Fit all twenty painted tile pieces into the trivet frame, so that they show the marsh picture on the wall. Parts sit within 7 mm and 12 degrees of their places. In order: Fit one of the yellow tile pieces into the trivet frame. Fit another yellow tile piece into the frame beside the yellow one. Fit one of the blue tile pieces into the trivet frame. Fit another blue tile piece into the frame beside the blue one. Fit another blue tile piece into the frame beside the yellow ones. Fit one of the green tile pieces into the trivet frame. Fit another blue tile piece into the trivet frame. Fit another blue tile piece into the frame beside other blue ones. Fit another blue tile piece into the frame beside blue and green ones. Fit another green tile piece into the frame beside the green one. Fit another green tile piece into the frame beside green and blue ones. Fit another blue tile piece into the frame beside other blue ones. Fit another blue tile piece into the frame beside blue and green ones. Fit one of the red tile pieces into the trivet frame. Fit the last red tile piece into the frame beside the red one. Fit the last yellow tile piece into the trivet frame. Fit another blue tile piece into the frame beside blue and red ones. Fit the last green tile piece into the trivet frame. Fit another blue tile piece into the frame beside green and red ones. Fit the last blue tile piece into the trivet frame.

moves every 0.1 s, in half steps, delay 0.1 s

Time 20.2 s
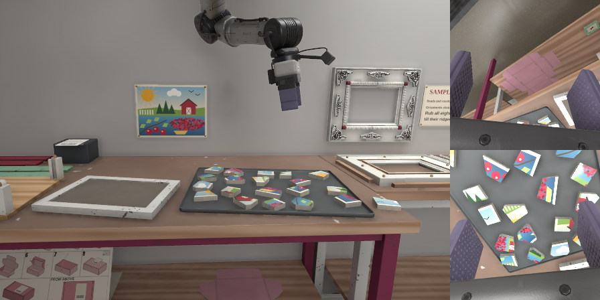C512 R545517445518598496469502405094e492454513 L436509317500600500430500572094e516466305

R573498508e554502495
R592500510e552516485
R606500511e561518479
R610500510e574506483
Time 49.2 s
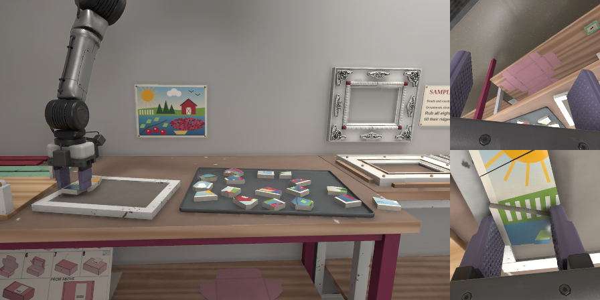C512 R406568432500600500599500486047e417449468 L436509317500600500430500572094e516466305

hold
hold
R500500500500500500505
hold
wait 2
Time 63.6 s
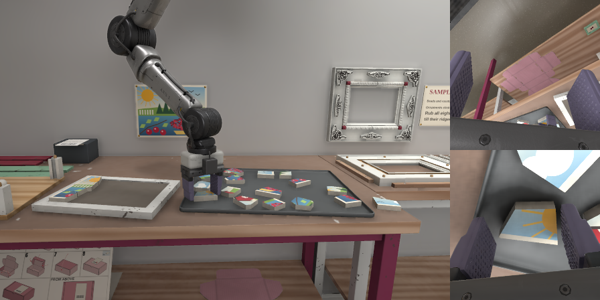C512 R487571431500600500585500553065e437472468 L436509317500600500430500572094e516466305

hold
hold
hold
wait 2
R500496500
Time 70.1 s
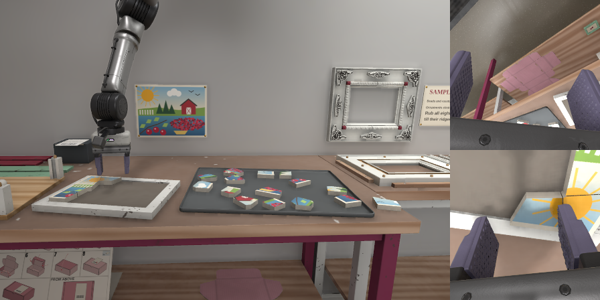C512 R425563453500600500403500475060e435447494 L435509317500600500430500572094e516466305

R614498491500460500500e562524534
R623502493500448500500e559526527
R623500491500440500500e544524516
R624500489500438500500e538526507
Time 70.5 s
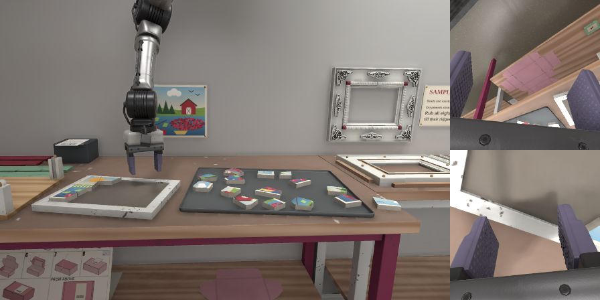C512 R449562452500600500415500448060e446450500 L436509317500600500430500572094e516466305

R627500490500438500500
R627500490500436500500
R625500491500438500500
R625500491500438500500
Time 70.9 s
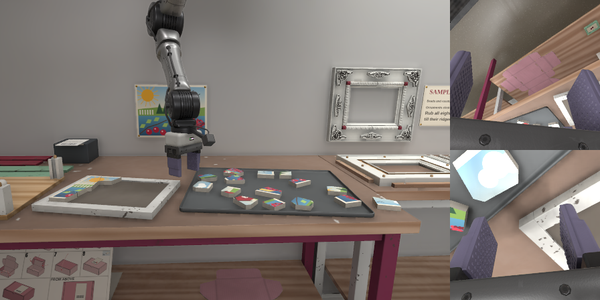C512 R477562450500600500448500414063e455456502 L436509317500600500430500572094e516466305

R625502491502438500500e547542488
R627500490502438500500e548544484
R624500489500438498500e554544483
R627500492500438498500e559544480
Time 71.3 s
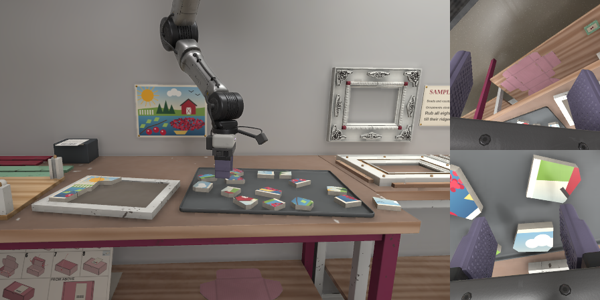C512 R504562448499600500493500400063e466466500 L436509317500600500430500572094e516466305

R625500493500438500500e562544475
R625500491500438500500e565544468
R625500491500438500500e566544464
R625500491500438500500
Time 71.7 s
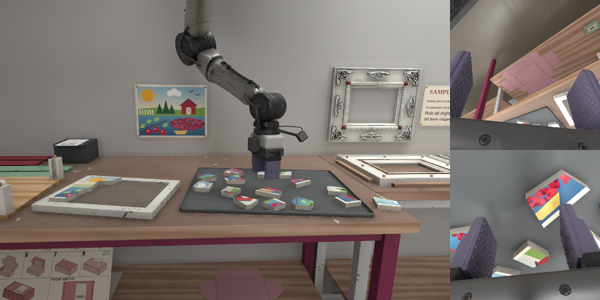C512 R532562447500600500540500408063e480475494 L436509317500600500430500572094e516466305

R625500491502438500500
R623500491502438498500
R616500491500438498500e571532447
R600504492500444500500e563528446
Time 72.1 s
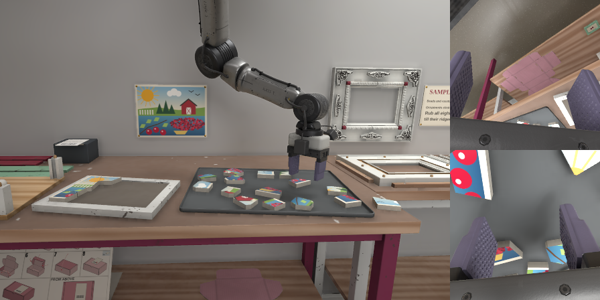C512 R559562445500600500578500437063e496484485 L436509317500600500430500572094e516466305

R578512494500454500500e554520452
R548520496502466500500
R522524500502480500500
R506518499500492498500
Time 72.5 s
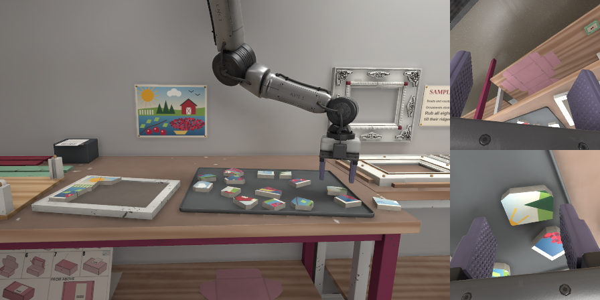C512 R577565444499600500595500469063e508488475 L436509317500600500430500572094e516466305

R502506502500498498500
hold
hold
R500504500
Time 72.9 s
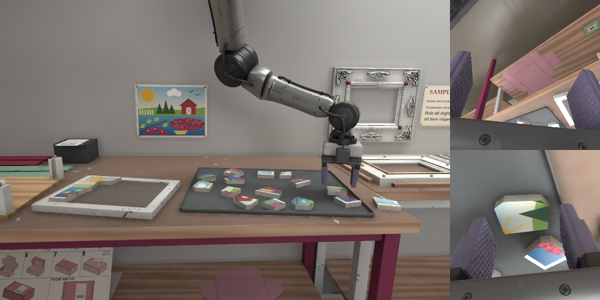C512 R578567444500600500596500473063e509489474 L436509317500600500430500572094e516466305

R498510500
R498514498
R500514498
R500512500
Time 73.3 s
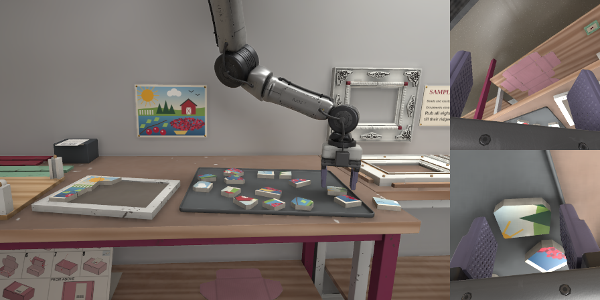C512 R577569443500600500596500472063e509489473 L436509317500600500430500572094e516466305

R500510500
R498508500
hold
hold
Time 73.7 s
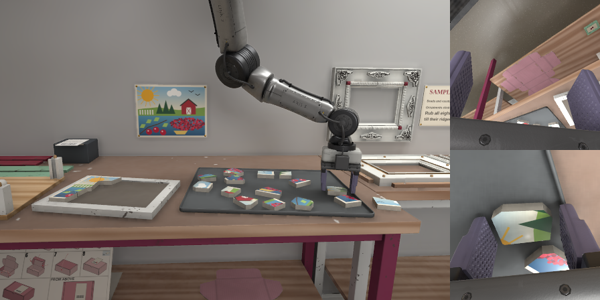C512 R577571443500600500596500472063e510489472 L436509317500600500430500572094e516466305

R500500500500500500486
hold
hold
hold
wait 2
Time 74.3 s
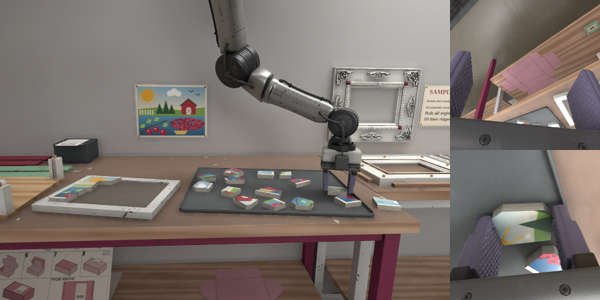C512 R577571443500600500596500472052e510489472 L436509317500600500430500572094e516466305

hold
hold
R500484500
R496470501
R476458503500502500500
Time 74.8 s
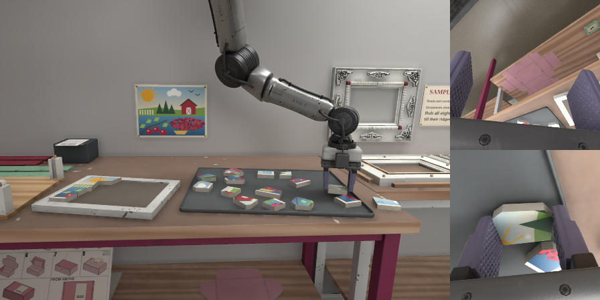C512 R577569443500600500596500472051e509489473 L436509317500600500430500572094e516466305

R451454500500508500500e449492529
R416468501500514500500e427492531
R389488498500520500500e411486534
R373498499500524502500e405480536
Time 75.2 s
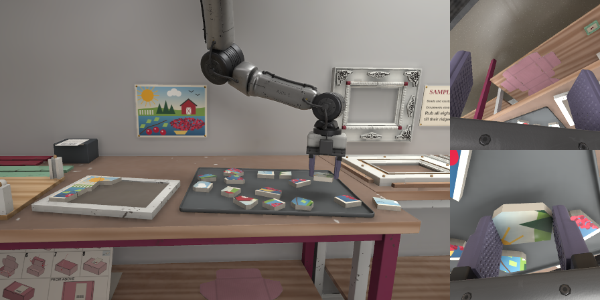C512 R564561443500600500594500465051e499487479 L436509317500600500430500572094e516466305

R371500498500528502500e407472533
R371500498500530500500e408468531
R369500500500530500500e411462526
R371502500500528500500e415460523
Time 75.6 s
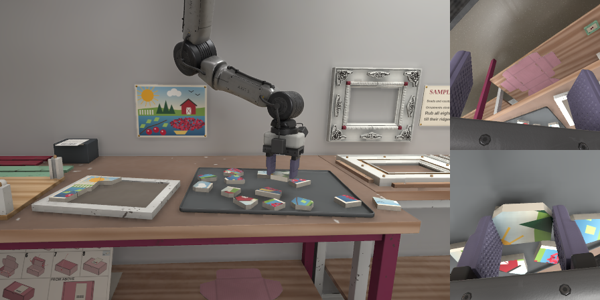C512 R535561443500600500584500446051e478482486 L436509317500600500430500572094e516466305

R371502500498528500500e420456520
R371500500500530502500e424454516
R371500500500530502500e427452513
R371500498500528500500
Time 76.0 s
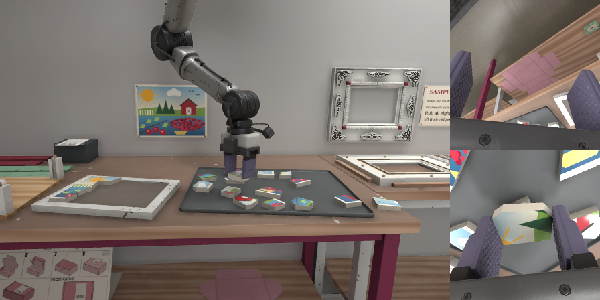C512 R507561443500600501570500429051e460472490 L436509317500600500430500572094e516466305

R371500500500528500500
R371500500500530500500
R371500500500530500500
R371500500500528500500
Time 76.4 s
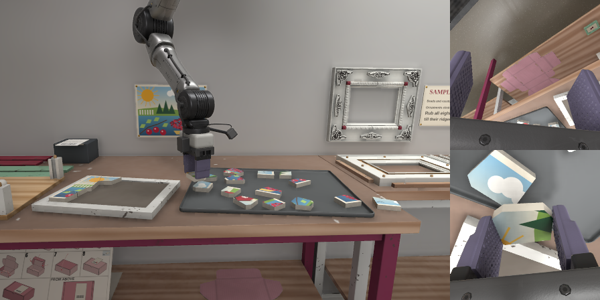C512 R479561442500600500552500415051e446461492 L436509317500600500430500572094e516466305

R373500499500528502500
R371500500500528502500e457464490
R371500500500530500500e458466486
R373500499500530500500
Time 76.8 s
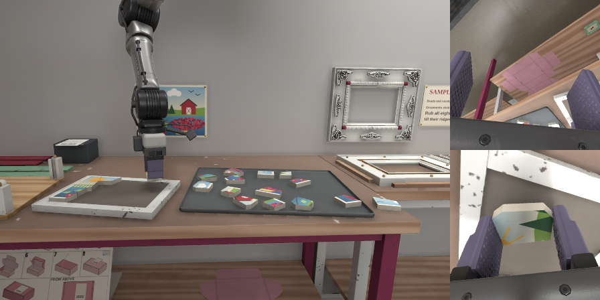C512 R450561442500600500533500405051e436452491 L436509317500600500430500572094e516466305

R382500500500528500500
R398502498498526500500
R416506499498522500500
R447512501500516500500
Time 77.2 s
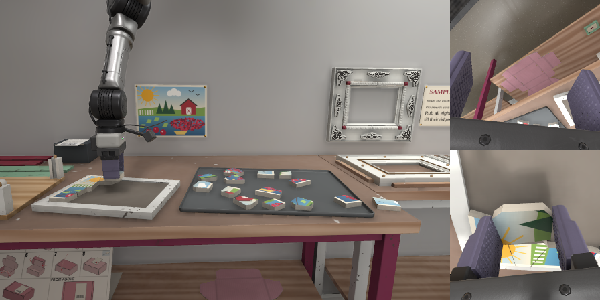C512 R426562441500600499512499401051e430448488 L436509317500600500430500572094e516466305

R471518500500510502500
R490514500
hold
hold
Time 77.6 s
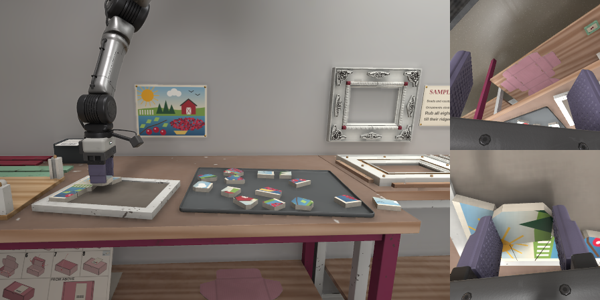C512 R420565441500600500506500400051e430450485 L436509317500600500430500572094e516466305

R500502500
R500508500
R500510500
R498510500
R496510501
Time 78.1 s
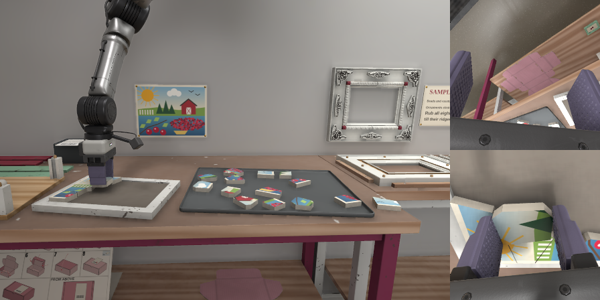C512 R420566441499600500506500400051e430451485 L436509317500600500430500572094e516466305

R498508500
hold
R500500502502500498500
R498500502
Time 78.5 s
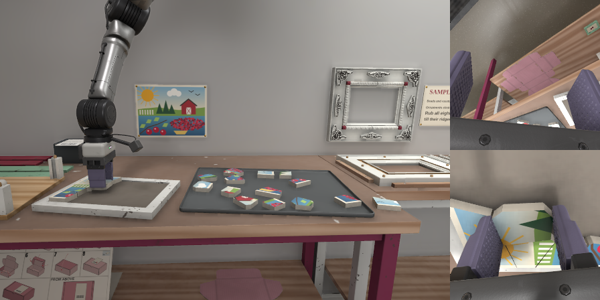C512 R420568441499600500506500400051e430452484 L436509317500600500430500572094e516466305

R498500500500500500500
R500500500500500500505
hold
hold
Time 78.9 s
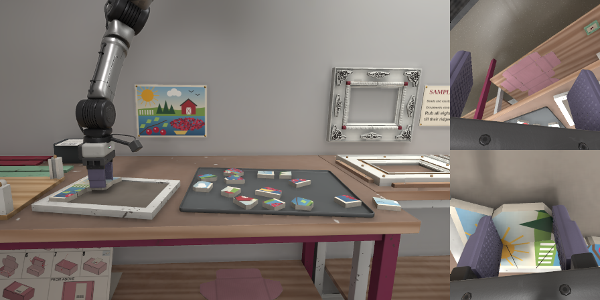C512 R420568441500600500506500400051e430452484 L436509317500600500430500572094e516466305

hold
hold
hold
R506486499
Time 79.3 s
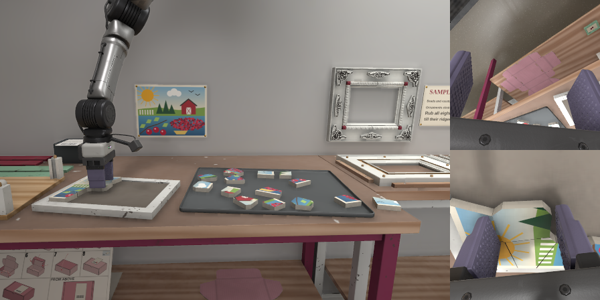C512 R420568441501600500506500400056e430452484 L436509317500600500430500572094e516466305

R516474497
R542474494500502500503
R571482488500506500500
R598492482500510500500
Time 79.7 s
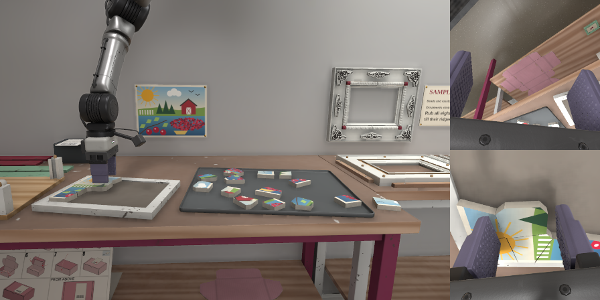C512 R424563441500600500505500400056e430450486 L435509317500600500430500572094e516466305

R614500479500514500500
R622502479500518500500e535534509
R624500479500520500500
R624500479500522500500
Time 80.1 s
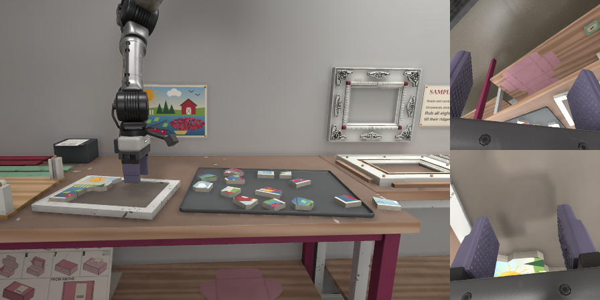C512 R448562437500600500495500400059e436455489 L436509317500600500430500572094e516466305

R624500479500522500500
R624500479500520500500
R624500477498520500500
R626500476500522500500e577550497
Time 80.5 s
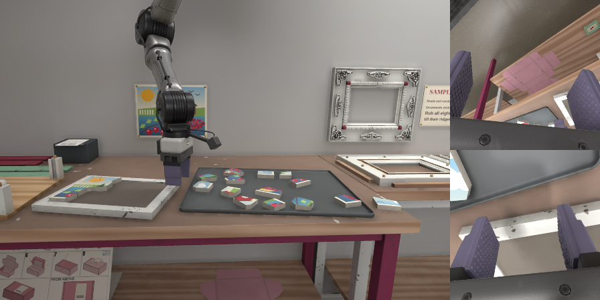C512 R475562432500600500479500402059e449465491 L436509317500600500430500572094e516466305

R624500479500522500500e580548492
R624502479500520500500e590544492
R625502481500520500500e598540490
R624500479500520500500e602536487
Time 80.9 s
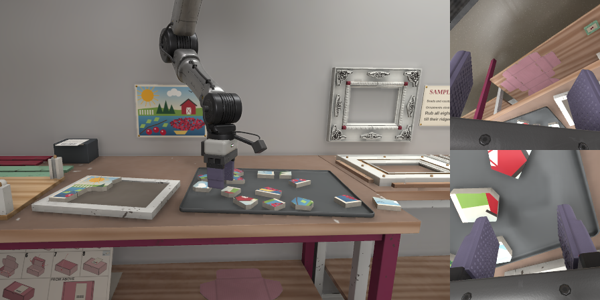C512 R502562428500600500464500407059e468476490 L436509317500600500430500572094e516466305

R624498477500520500500e603530485
R622500479500522500500e602524481
R616502480500522500500e602516481
R598506482500518498500e607502486
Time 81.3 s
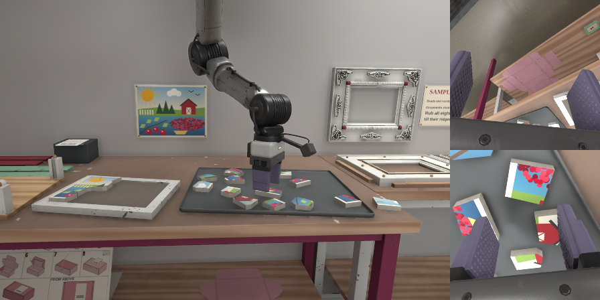C512 R529562423500600500449500414059e491483487 L436509317500600500430500572094e516466305

R579512486500516498500e607490493
R547520492500512500500e580488494
R522524498e543496491
R506516499500502500500e513500493
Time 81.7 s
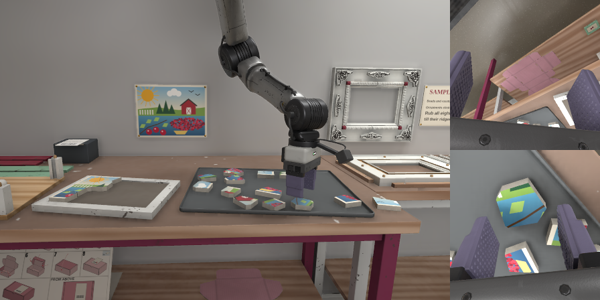C512 R547565420500600500439500421059e512482484 L436509317500600500430500572094e516466305

hold
hold
hold
R498504500
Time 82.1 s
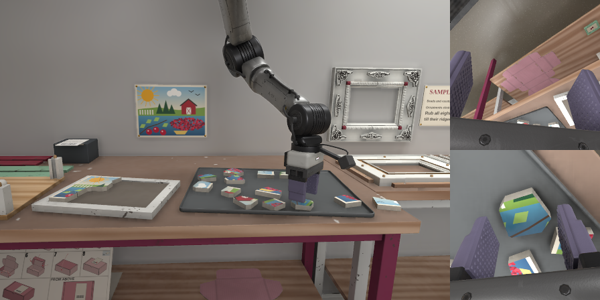C512 R548567420500600500438500422059e514482483 L436509317500600500430500572094e516466305

R498510500
R498514500
R498514500e512500498
R498512498e520496500
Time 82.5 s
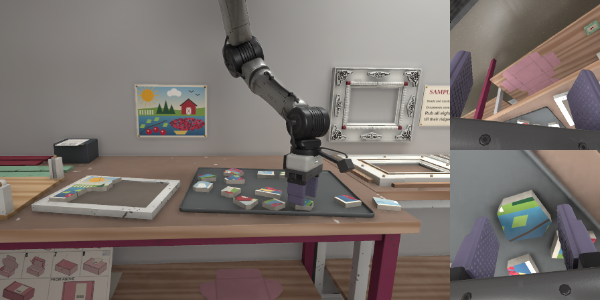C512 R547569420500600500438500421059e514482483 L436509317500600500430500572094e516466305

R500510500e518496498
R500506500
hold
hold
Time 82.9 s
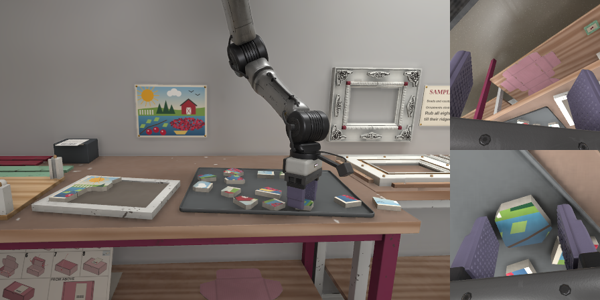C512 R547571420500600500438500421059e517482482 L436509317500600500430500572094e516466305

R500500500500500500486
hold
hold
hold
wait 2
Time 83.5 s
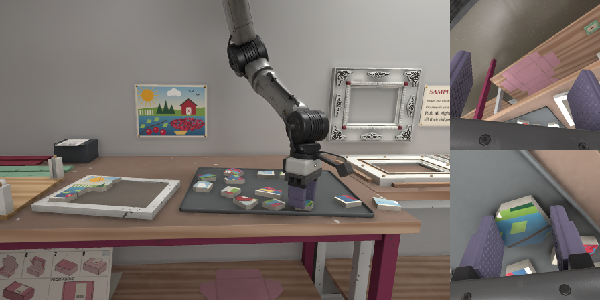C512 R547571420500600500438500421048e517482482 L436509317500600500430500572094e516466305

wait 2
R500486500
R496470501500498500500
R476458503500494500500
R452456504500486500500
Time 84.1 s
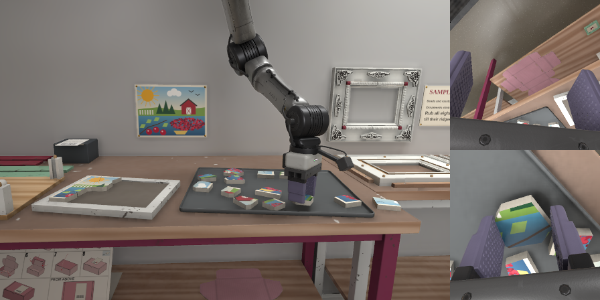C512 R546567420500600500439500421048e517481484 L436509317500600500430500572094e516466305

R416470507500474500500e424500526
R389486508500462500500e392506520
R373496510500450500500e374504513
R371500510500444500500e371496506
